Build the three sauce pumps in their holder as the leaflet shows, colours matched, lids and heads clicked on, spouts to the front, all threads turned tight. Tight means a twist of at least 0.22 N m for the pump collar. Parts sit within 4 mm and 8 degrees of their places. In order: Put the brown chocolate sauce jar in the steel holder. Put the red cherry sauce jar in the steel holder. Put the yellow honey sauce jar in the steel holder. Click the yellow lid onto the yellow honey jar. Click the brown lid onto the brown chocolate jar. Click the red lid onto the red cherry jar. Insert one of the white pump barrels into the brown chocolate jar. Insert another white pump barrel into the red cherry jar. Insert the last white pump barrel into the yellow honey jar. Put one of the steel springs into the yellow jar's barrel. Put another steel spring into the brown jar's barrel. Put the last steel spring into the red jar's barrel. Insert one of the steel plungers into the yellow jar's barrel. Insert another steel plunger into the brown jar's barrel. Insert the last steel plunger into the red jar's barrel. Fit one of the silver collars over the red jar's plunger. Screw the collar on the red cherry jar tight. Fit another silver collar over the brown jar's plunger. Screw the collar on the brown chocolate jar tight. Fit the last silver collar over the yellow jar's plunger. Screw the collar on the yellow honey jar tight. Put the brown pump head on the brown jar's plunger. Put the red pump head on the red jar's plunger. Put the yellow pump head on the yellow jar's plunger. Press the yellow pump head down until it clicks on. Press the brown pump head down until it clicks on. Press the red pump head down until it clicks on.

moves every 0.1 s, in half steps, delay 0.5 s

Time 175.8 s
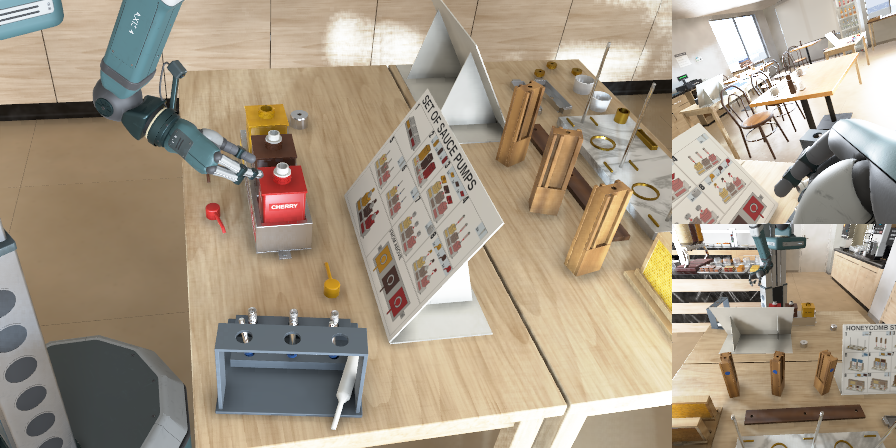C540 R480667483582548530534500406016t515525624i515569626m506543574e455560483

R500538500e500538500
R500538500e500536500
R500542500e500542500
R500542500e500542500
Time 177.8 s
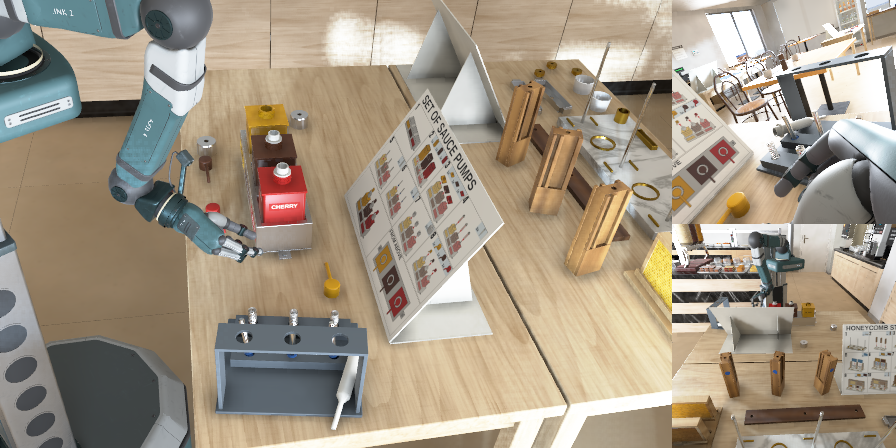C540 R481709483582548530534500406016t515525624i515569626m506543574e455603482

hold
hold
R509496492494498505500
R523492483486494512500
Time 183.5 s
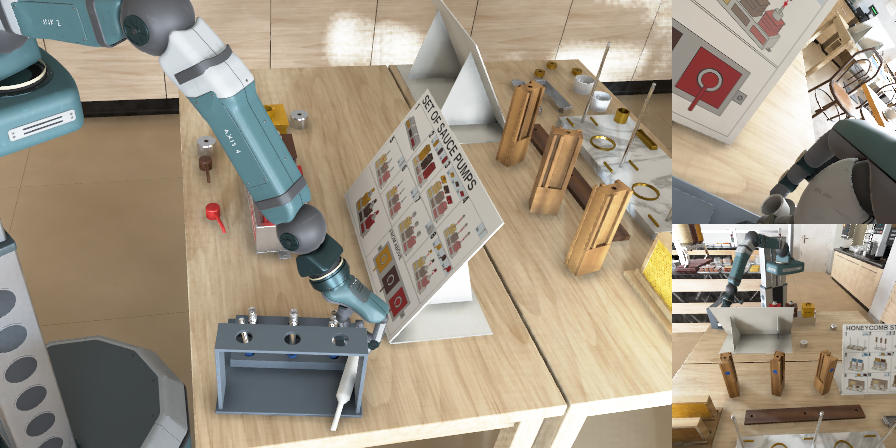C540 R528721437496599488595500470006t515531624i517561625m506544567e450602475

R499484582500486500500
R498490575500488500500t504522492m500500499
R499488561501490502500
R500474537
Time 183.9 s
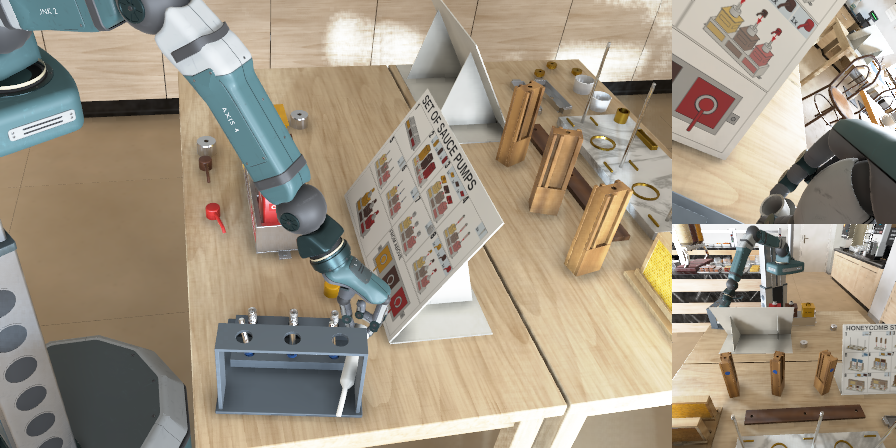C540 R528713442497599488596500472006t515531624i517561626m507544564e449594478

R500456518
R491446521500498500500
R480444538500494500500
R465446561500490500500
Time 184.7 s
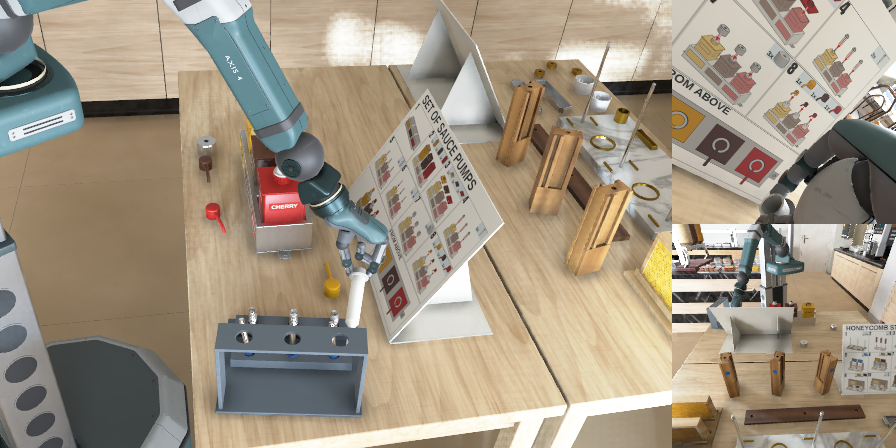C540 R527702464498599487599500484006t516532624i517561626m507545563e447581489

R449460595501484502500
R449460595501482502500
R451464591501482502500
R459470576501484502500
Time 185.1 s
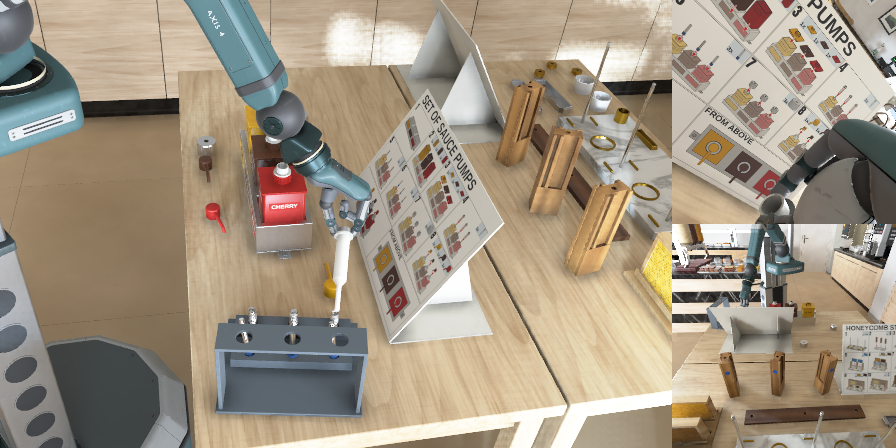C540 R518690481500599487600499493006t516532624i517561626m507545563e437565499

R470478557501488502500
R484490534
R494496515
hold
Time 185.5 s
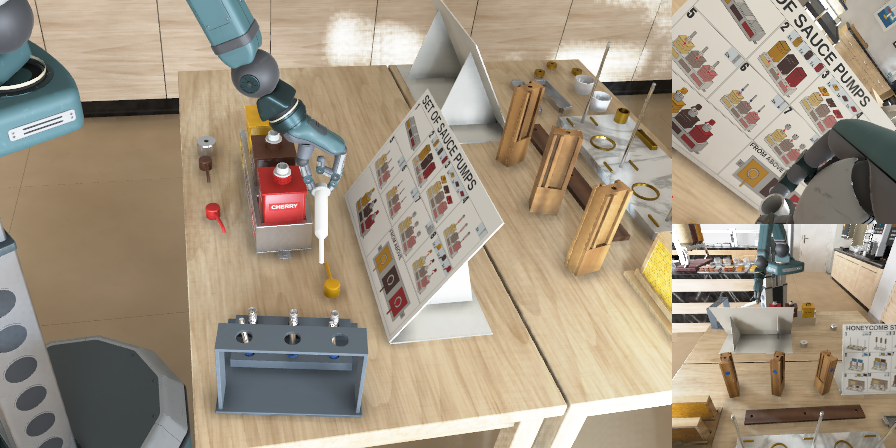C540 R508682497501599487600499504006t516532624i517561626m507545563e430557505

hold
hold
hold
B499500495
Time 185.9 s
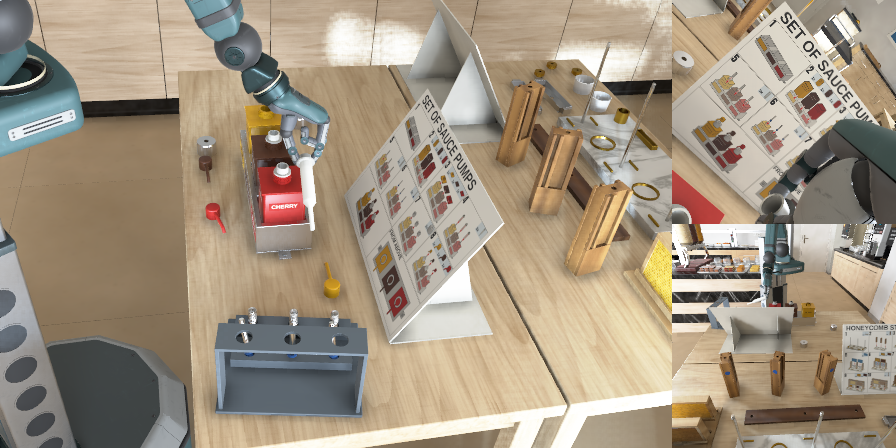C540 R502678509502599487599499512006t516532624i517561626m507545563e424552510

B498500481
R500500497 B495500463
B493500447
R500500497 B491500438
B492500436
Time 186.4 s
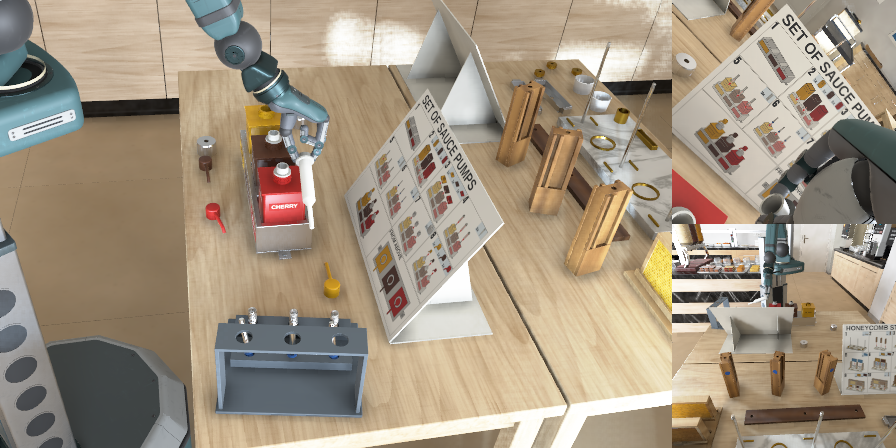C540 R502678509502599488599500512006t516532624i517561626m507545563e424552511

Rt504522492 B492500444
B494500459
B497500478
R498500501
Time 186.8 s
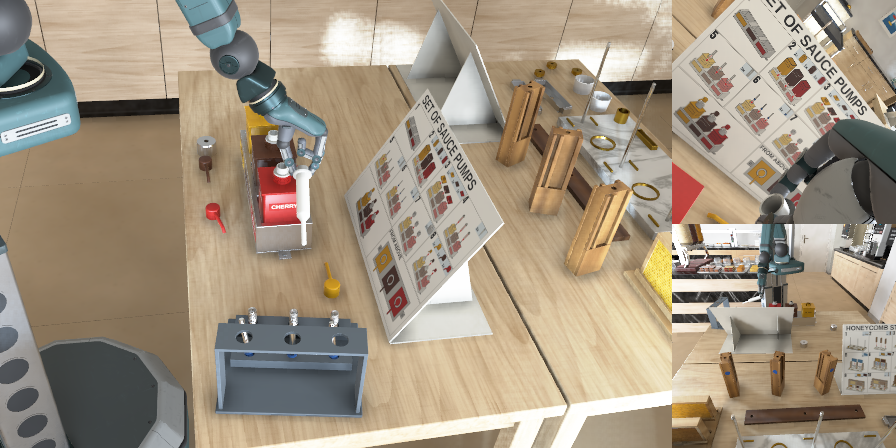C540 R501678496501599487600500503006t516532624i517561626m507545563e423552504

hold
hold
hold
hold
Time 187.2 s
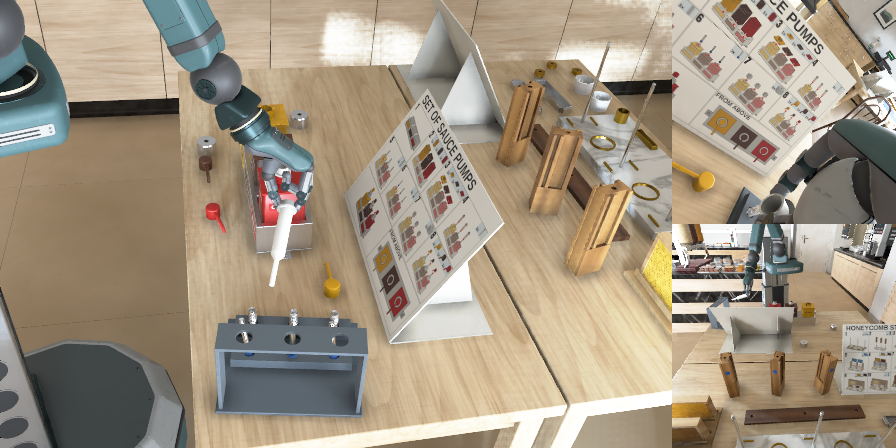C540 R495678472499599488599500487006t517532624i517561626m507545563e420552493

hold
R502476509502500499500
R505450522503502495500
R512436548509506489500
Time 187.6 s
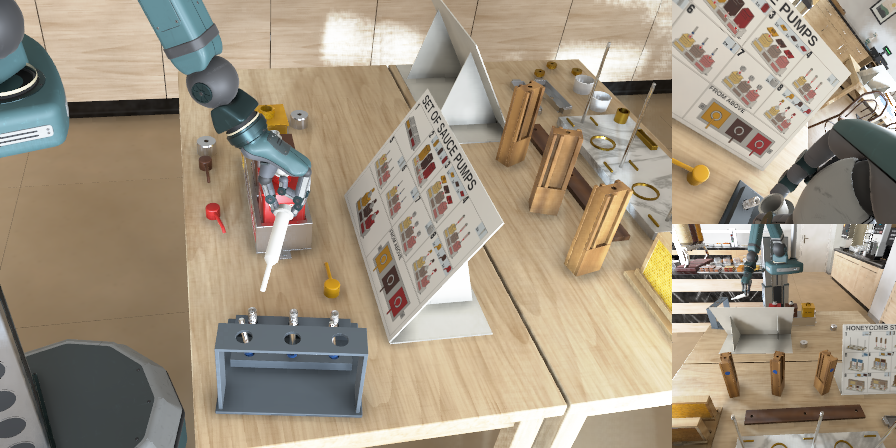C540 R495678471498599488599500486006t518532624i517561626m507545563e420552492

R519438573516508484500
R525450592520508480500
R527462600524508479500
R528472607527508480500t501522492
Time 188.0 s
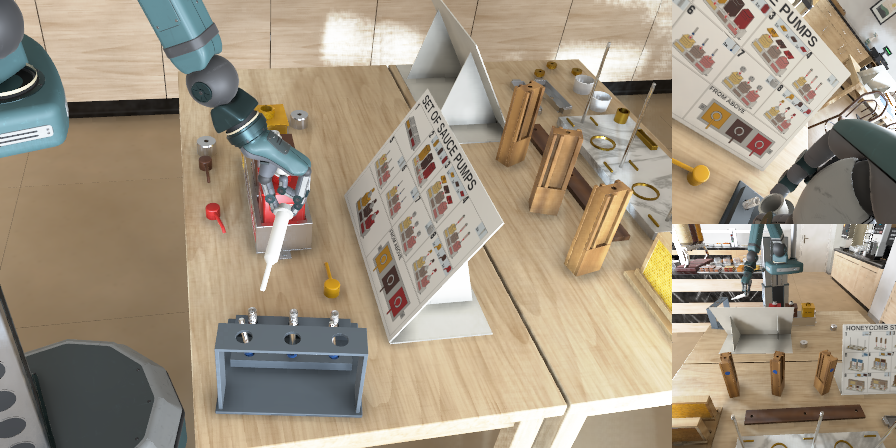C540 R495676471499599488599500486006t518532624i517561626m507545563e419551493

R526478609530508480500
R522482610533508480500
R513484609534508482500
R502484608534506482500
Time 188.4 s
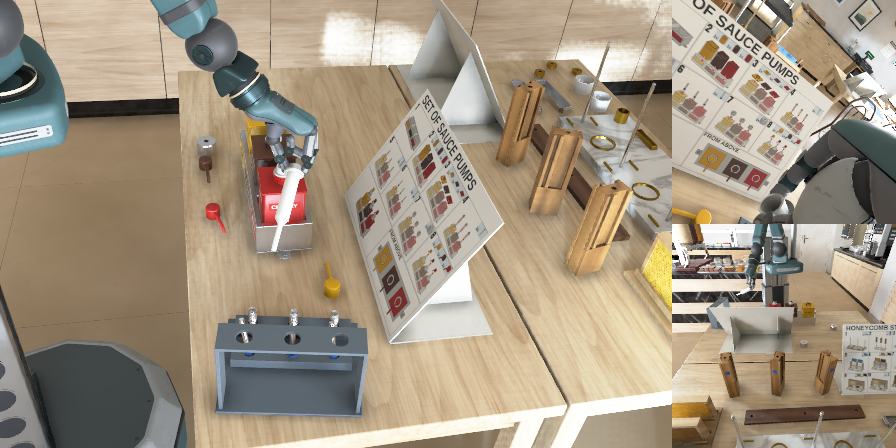C540 R499664485509600497598491481006t518532624i517561626m507545563e411546499

R494484605536504483500
R484484602537504485500
R474486600539504488500
R465486598541502489500
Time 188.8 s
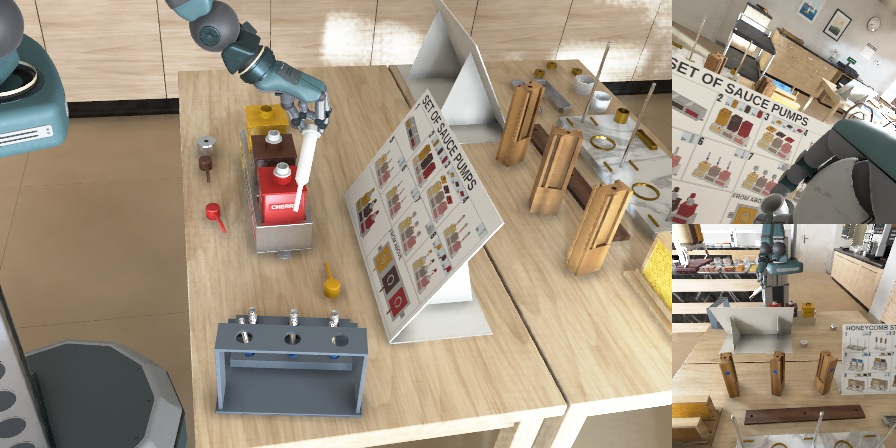C540 R505659506523596516594482472006t518532624i517561626m507545563e410545505

R458486593539500491500
R451486591539498491500
R447488589539496493500
R443492587539494496500
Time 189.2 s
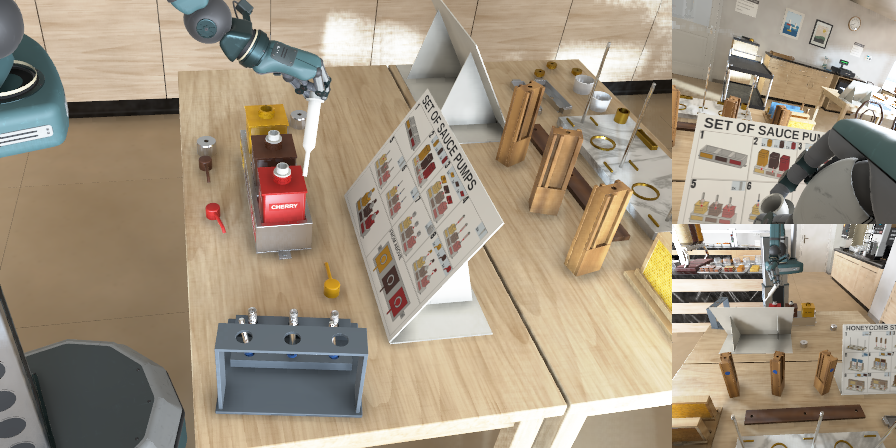C540 R504655531536584541590479463006t518532624i517561626m507545563e410545512

R442496586540492498500
R443500585540492501500
R449508579537490500500
R459518563530492501500
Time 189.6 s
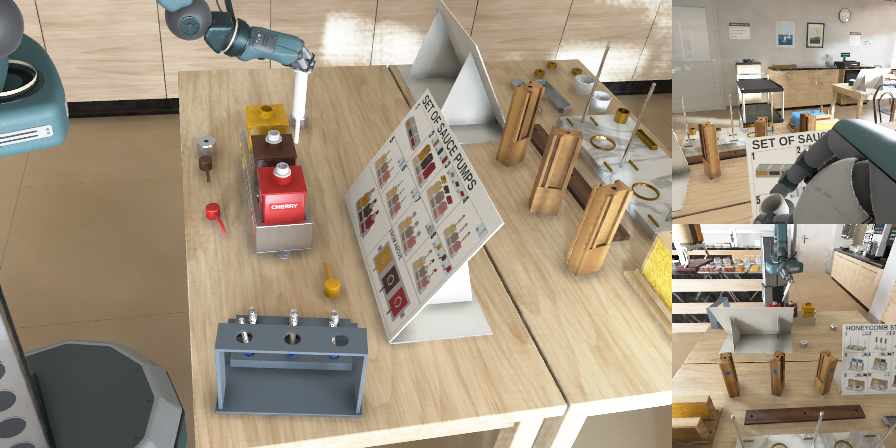C540 R497652547541569560589484458006t518532624i517561626m507545563e409545515

R472526544520494502500
R484518524510496502500
hold
R497500503
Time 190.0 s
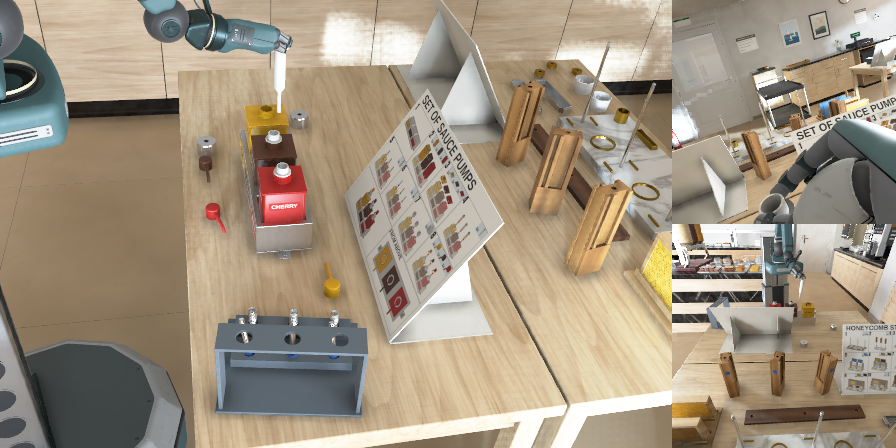C540 R485650565539549578591494459006t518532624i517561626m507545563e409546522

hold
hold
hold
R500500500502500499500t500522492
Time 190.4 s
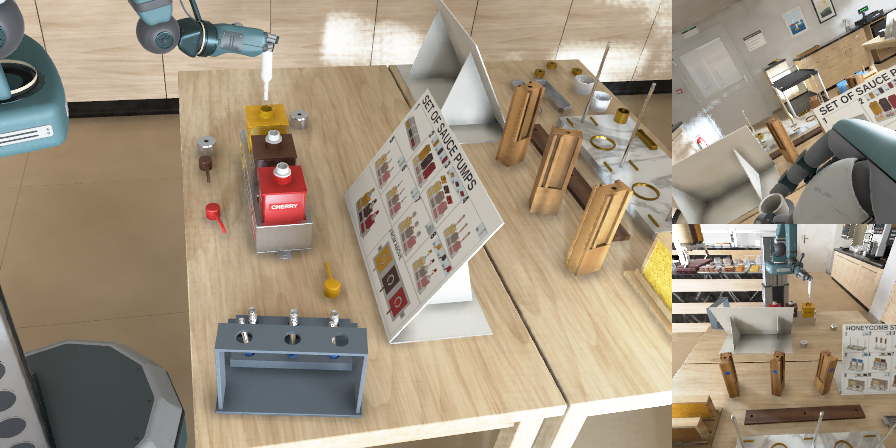C540 R479653574535537586593501462006t518532624i517561626m507545563e415551529

R501500502
hold
hold
hold
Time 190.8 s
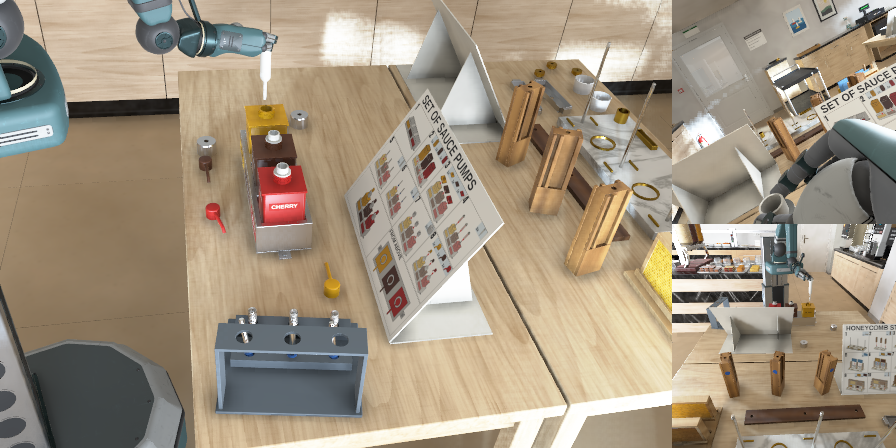C540 R479653575534537586593501463006t518532624i517561626m507545563e415551529

R501520502497500503500
R503544503494498505500
R504564502
R503570500
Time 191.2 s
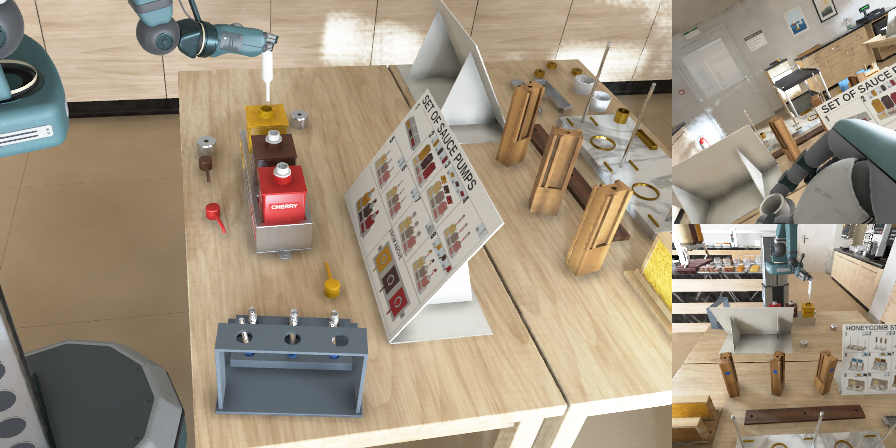C540 R479653575535536587593501463006t516532624i517561626m507545563e416551529

R500560500
R500548500t503522492
R499542498
R500544497
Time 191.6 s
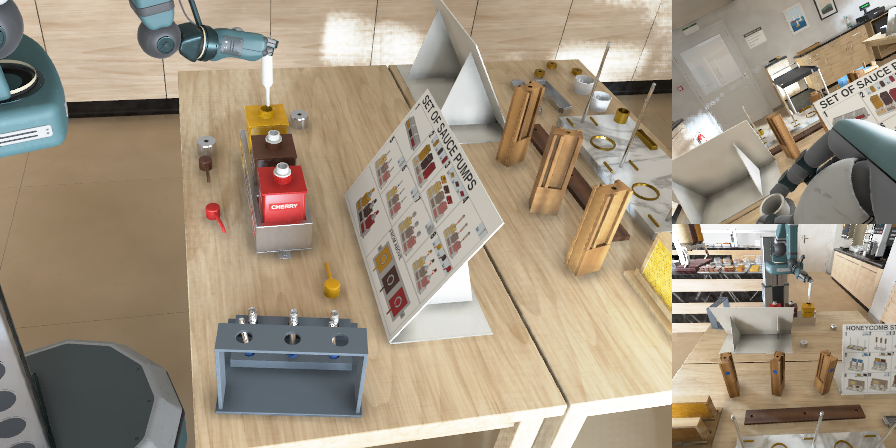C540 R479657575534538586593502463006t516532624i517561626m507545563e418553531

R502550499
R502554499
R499558498
R500558500
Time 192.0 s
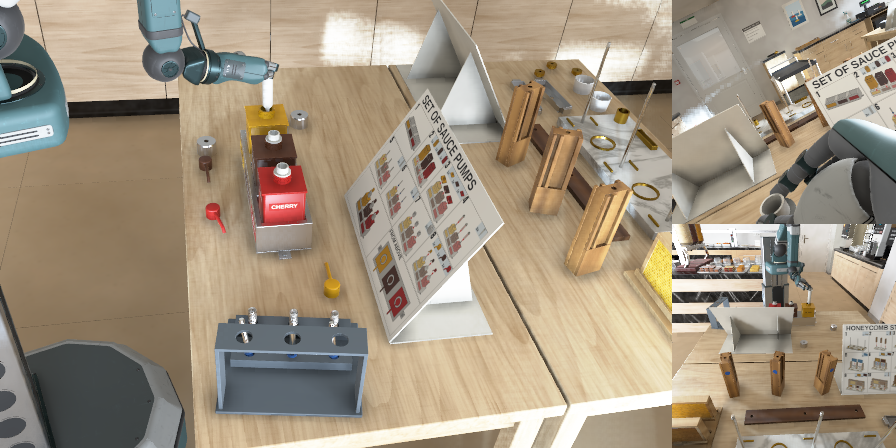C540 R479670576533539586593502463006t516532624i517561626m507545563e429564537

R500550500
R500540500
R500522497
hold
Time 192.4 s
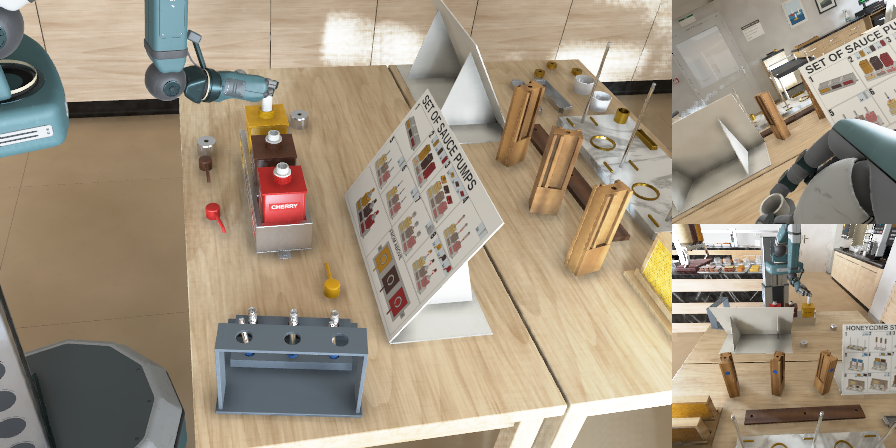C540 R479680576533539586593502463006t516532624i517561626m507545563e436573541

R502500499
hold
Rt502517494i501484494
R500498500t501506499i500494499
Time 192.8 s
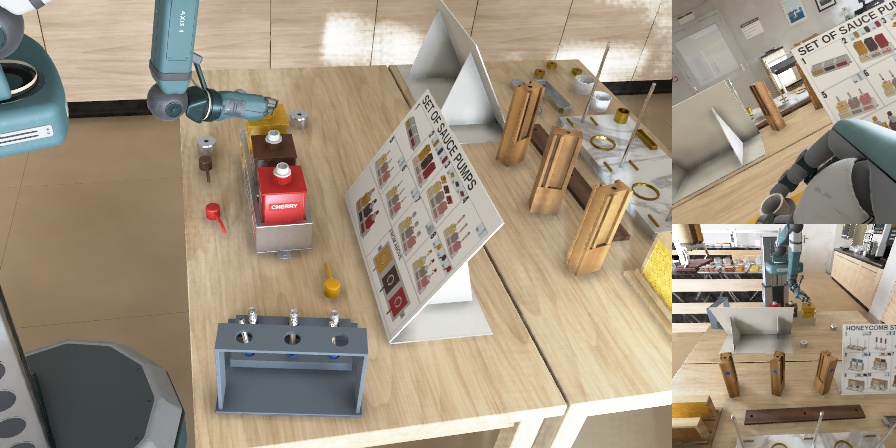C540 R479690576533539586593502463006t516532624i517561626m507545563e441584544

Rt500499500i500501500
Rt500497500i501503500
Rt500495500i501505500
Rt500492500i500509500m500499505
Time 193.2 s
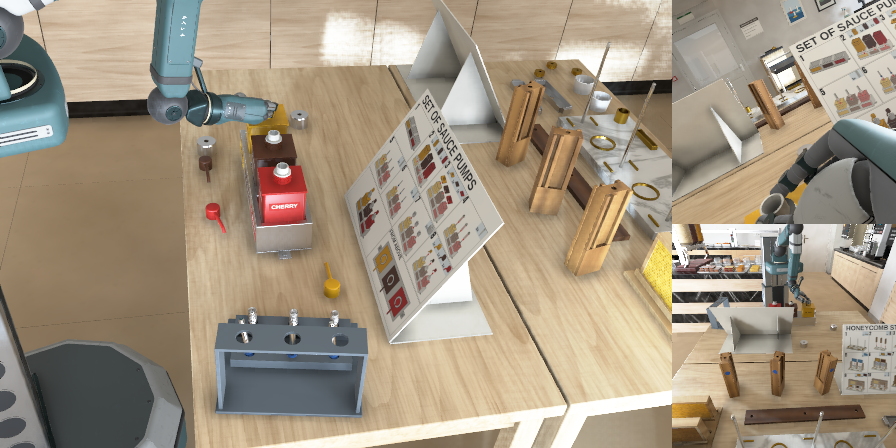C540 R479691575533539586593502463006t516532624i517561626m507545563e442585544

Ri499507500m500499506
Rt499497500i498503500m500500506
Rm500500506
Rm500500505
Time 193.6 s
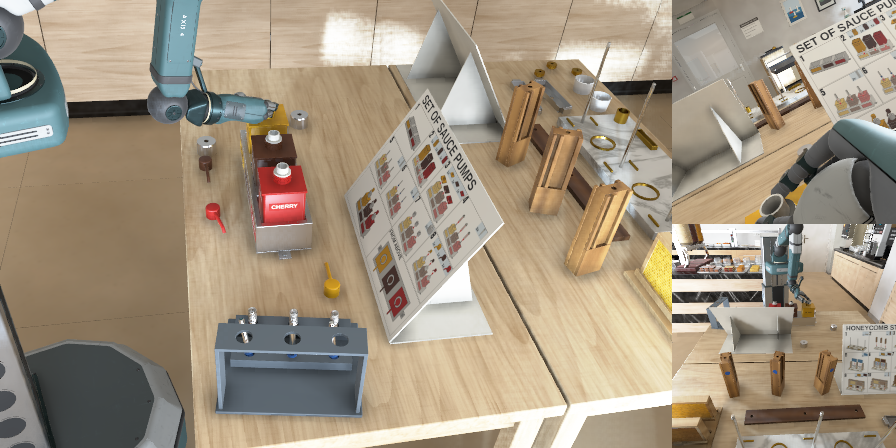C540 R479691575533539586593502463010t516529624i517564626m507545563e442585544

R498494491500502500500m500500502
R489482475500504500500m500500502
R486472465500506500500
R487472466
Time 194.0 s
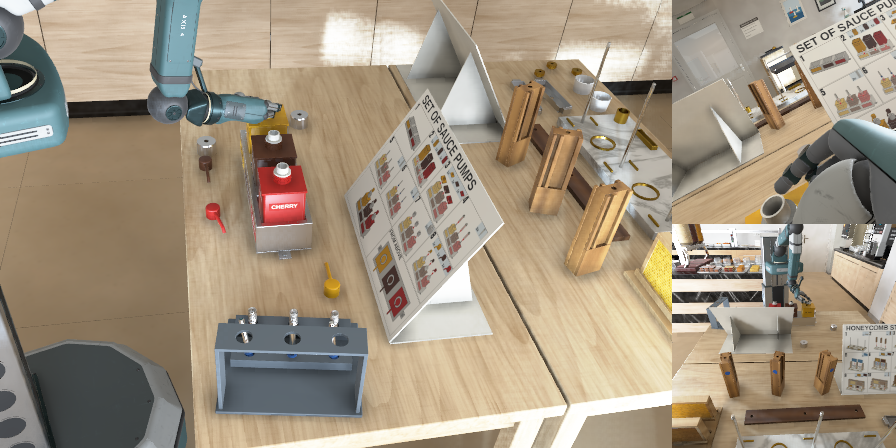C540 R479691576533539586593502463020t516522624i516571626m507544568e442585544

R500472466494506500500t500502500i500498500
R518472456487508500500
R536474441479510500500
R549482422473512502500
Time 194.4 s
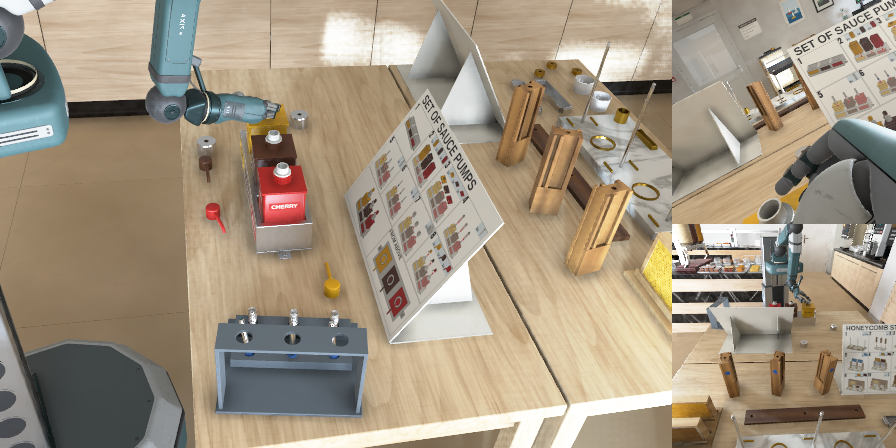C540 R478690573534539585592502462020t515523624i515571626m507544573e441584543

R556492411469514503500
R560498407467512504500
R561500404467512507500
R559502403468510509500
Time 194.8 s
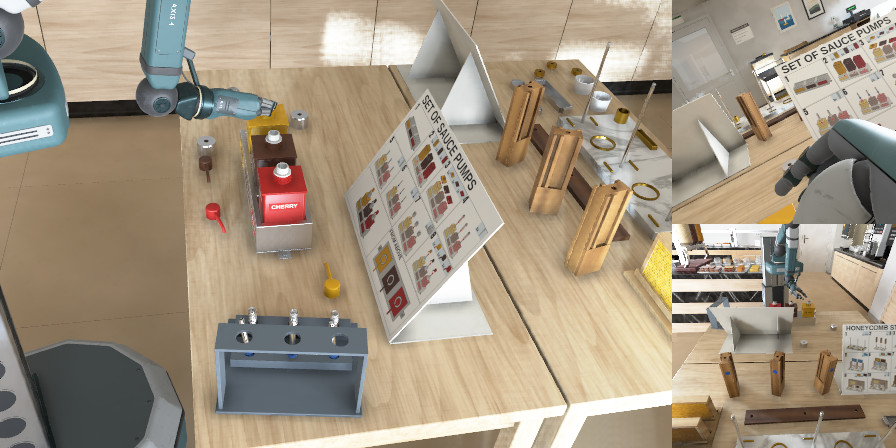C540 R478684566538543582591500458018t515524624i515570626m507544574e440576537

R554504400468508509500
R549506396468508511500
R539506391468506514500
R527506389469504516500
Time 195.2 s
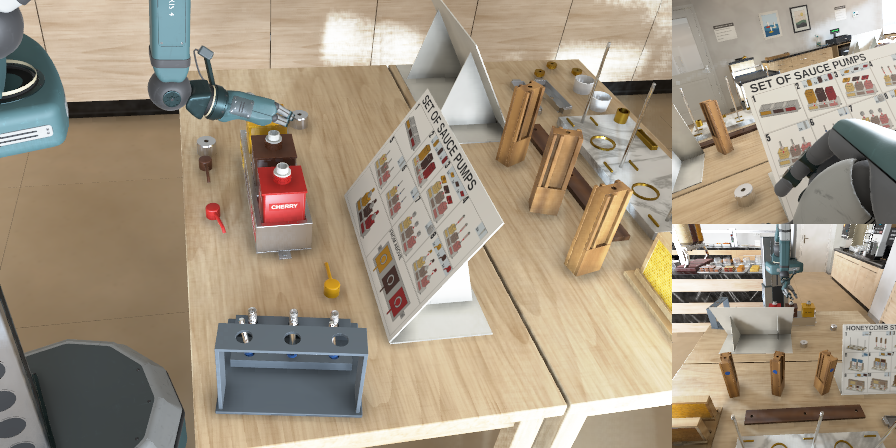C540 R489682548544559568587492451017t515525624i515569626m507544574e438568524

R515506388469504516500
R504506387470502517500
R491508387473502518500
R481506388474502519500
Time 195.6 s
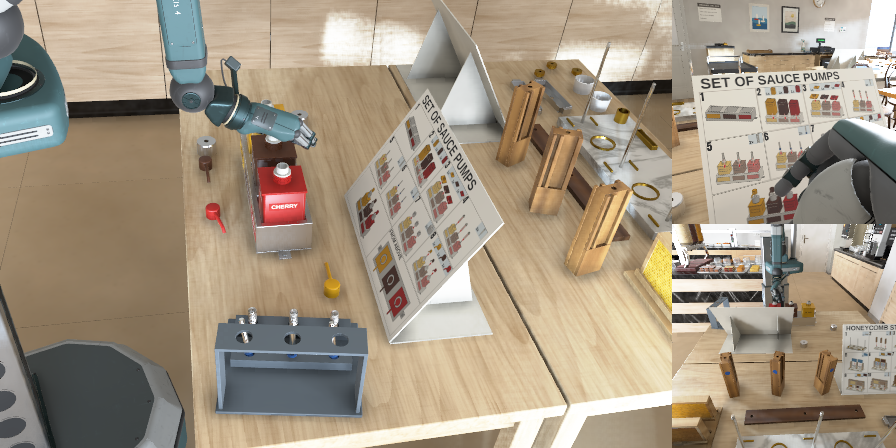C540 R501684528543575550584486448017t515525624i515569626m507544574e436564513

R470508390477500519500
R461508392478500521500
R456512395480500520500
R453518398483500520500
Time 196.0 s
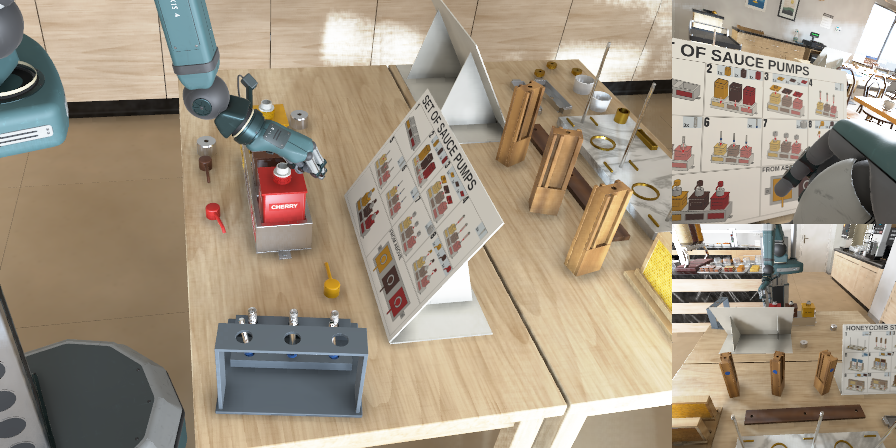C540 R504686506534589531585485449017t515525624i515569626m507544574e434561503

R453530401486502520500
R456542404486500520500
R461556413489500517500
R468574428492500515500
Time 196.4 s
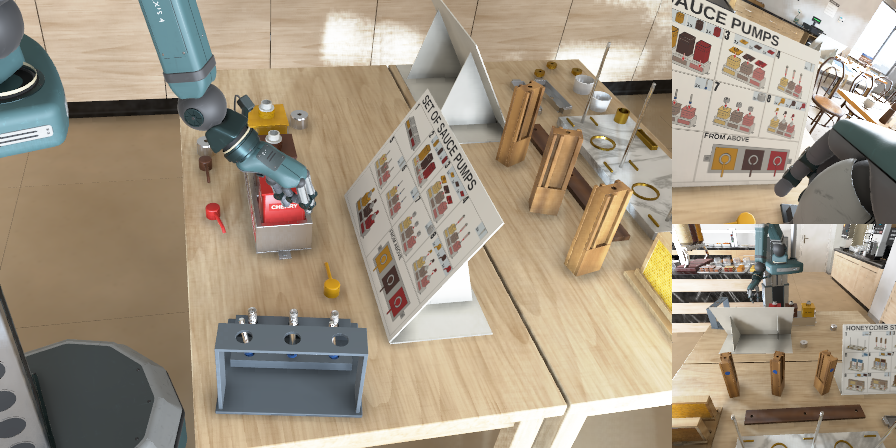C540 R498688483522596516586488451017t515525624i515569626m507544574e430559493

R477580448493500511500
R486570470
R491548486
R496524495
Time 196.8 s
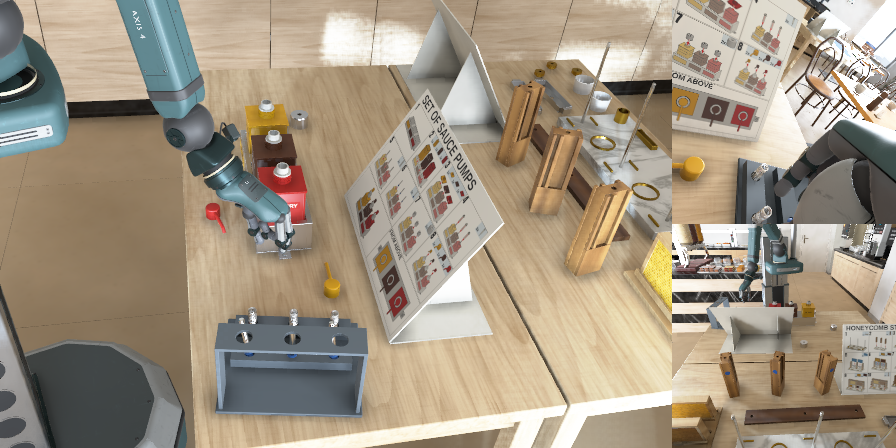C540 R489694464508600505588495452017t515525624i515569626m507544574e429561484

hold
hold
hold
hold
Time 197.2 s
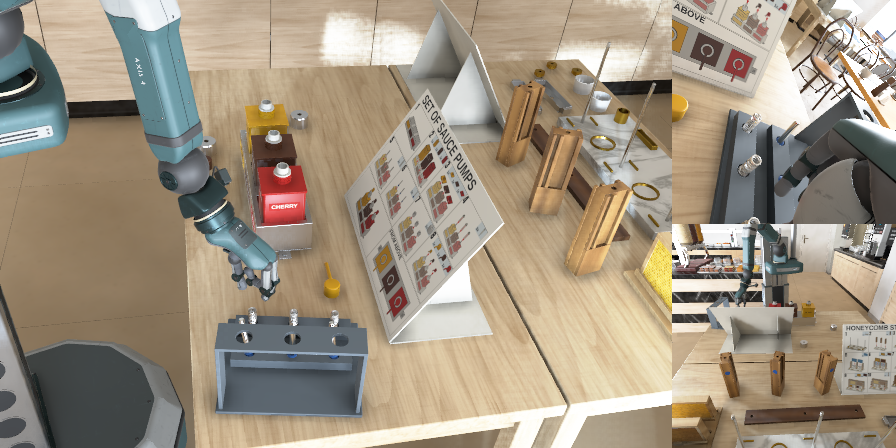C540 R484709453500600501588500452017t515525624i515569626m507544574e435571474

hold
R499498498
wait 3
R500518500
R500534500
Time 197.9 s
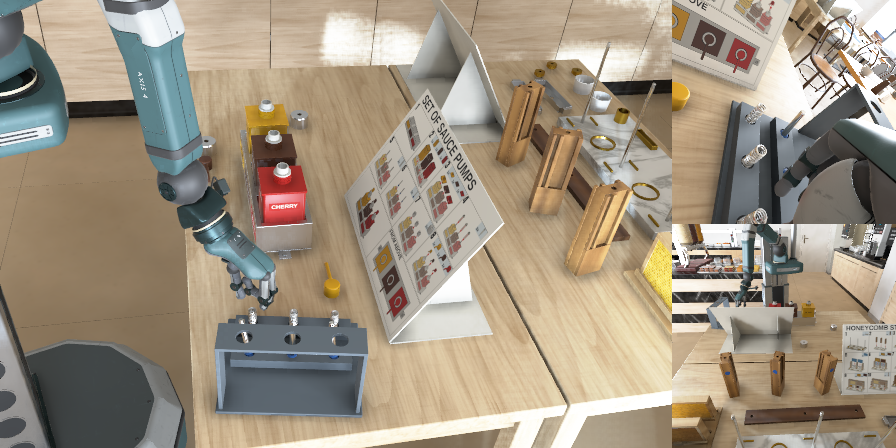C540 R483712452500600500588500452017t515525624i515569626m507544574e436574473

R502538499
R502530499
R499516498
hold
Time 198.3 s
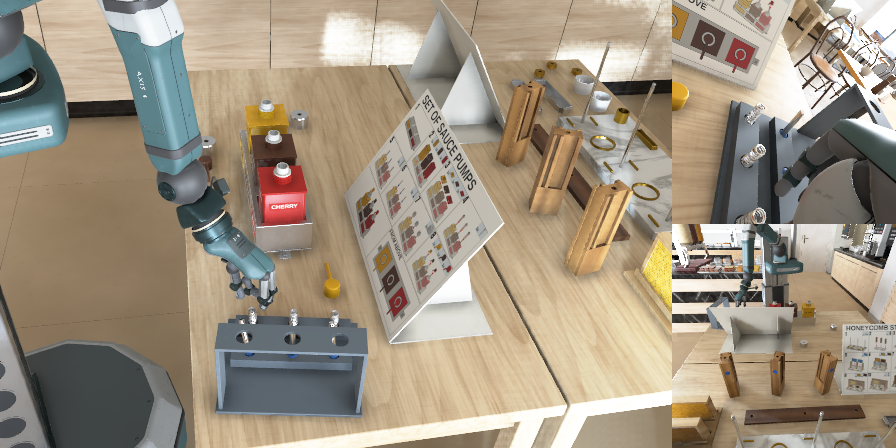C540 R483712452500600500588500452017t515525624i515569626m507544574e436574473

R500500500
Rt500505500i500493500
hold
Rt500505500i501492499
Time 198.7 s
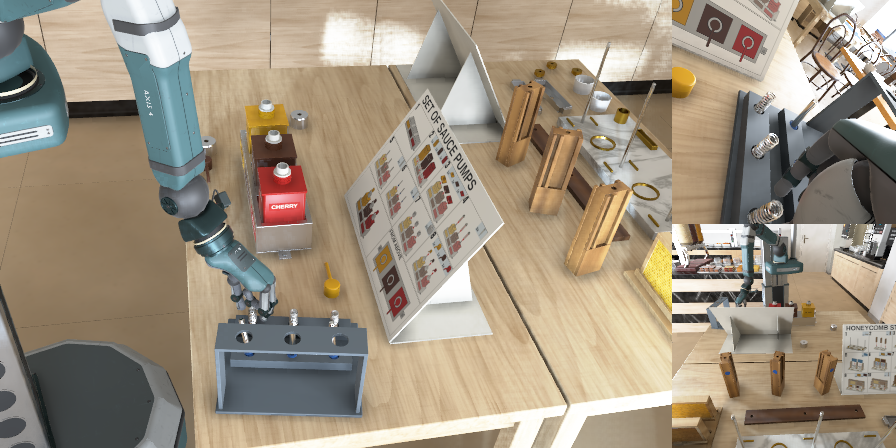C540 R483719452500600500588500452017t515525624i515569626m507544574e439580471

Rt500505500i501492499
Rt500504500
Rt500505500i500495500
Rt500503499i500498499
Rt500506498i501494498m500500498
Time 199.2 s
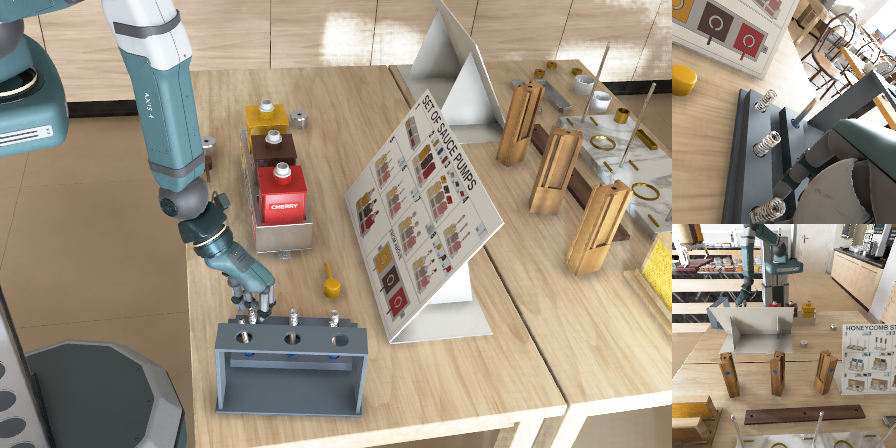C540 R483719452500600500588500452011t515528625i515564626m507544574e440580471

Rt500507497i501493497m500500497
Rt500508498i501492498m500500497
Rm500500497
Rm500500497
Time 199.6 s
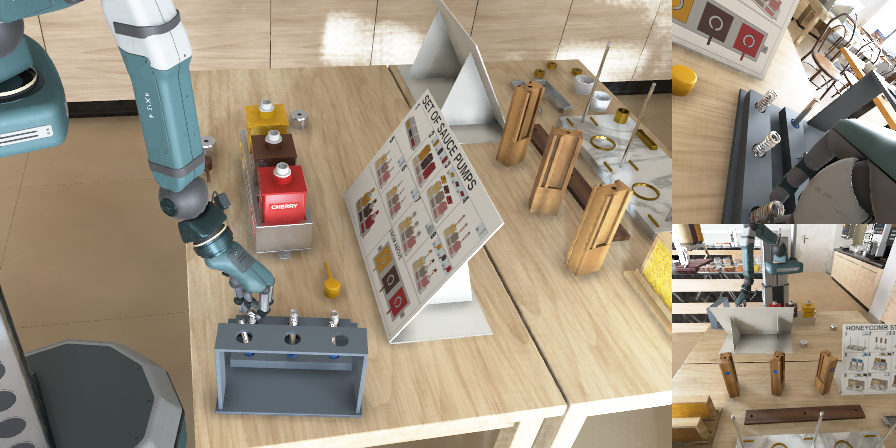C540 R483719452500600500588500452004t515532625i516559626m507544574e440580471

Rm500500497
R500496500
R500484500m500500497
R500466500
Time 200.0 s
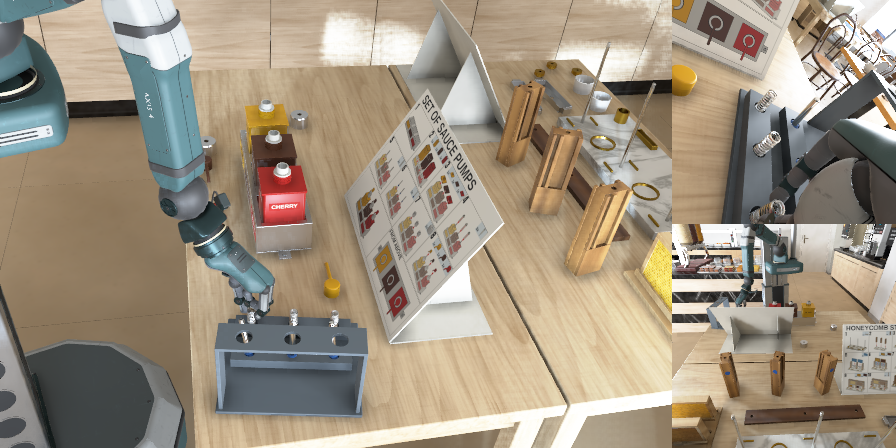C540 R483719452500600500588500452003t515532624i516558625m507544571e440580471

R498444507
R499424517500496500500m500500497
R499416540500492500500
R499416564500486500500
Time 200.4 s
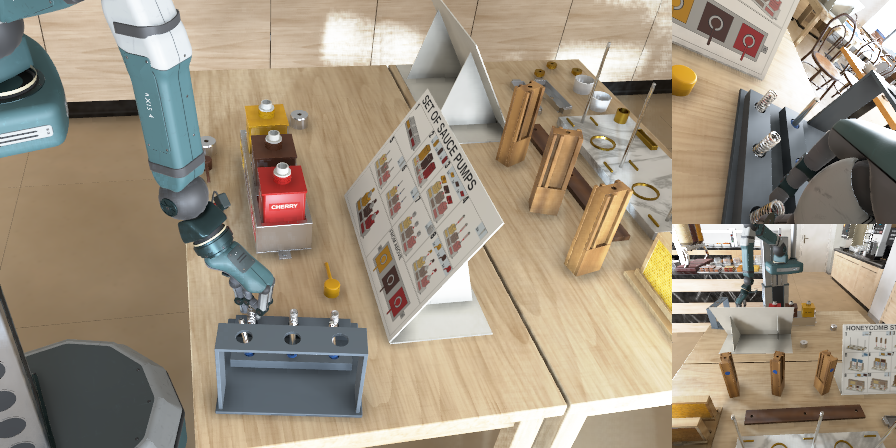C540 R483719452500600500588500452003t515533624i516558626m507544568e440580471

R499426582501482502500
R498436593501480502500
R497446602500476500500
R499452608500474500500
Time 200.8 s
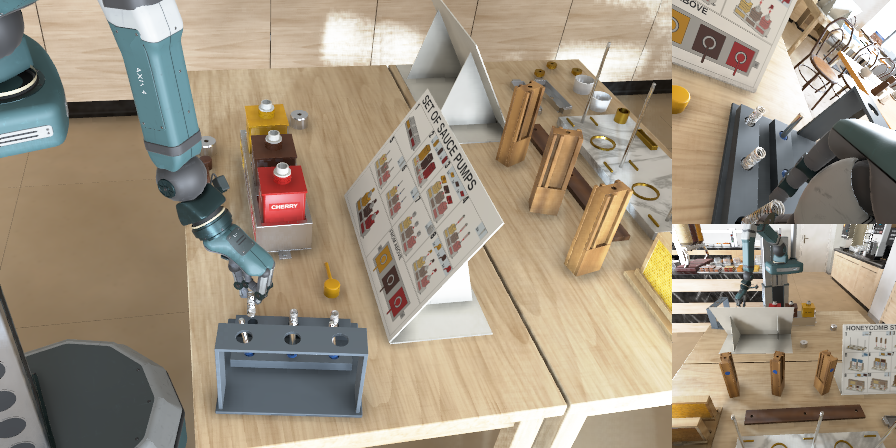C540 R483706454501600500589499454003t515533624i516558626m507544564e432567477

R499458611501474502500
R499462613501474502500
R499466616501472502500
R497470618500470500500
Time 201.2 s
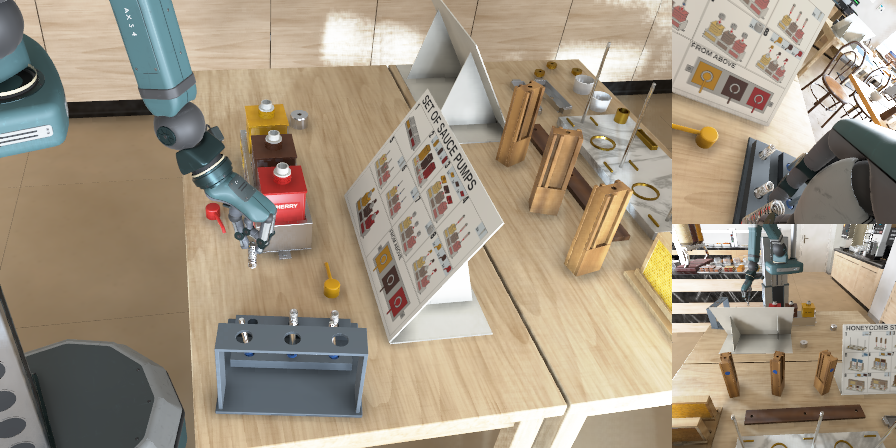C540 R482693468500600500593500463003t515533624i516558626m507544563e426557486

R498472619502470499500
R498472619503470500500
R498474619501470502500
R498476622501470502500
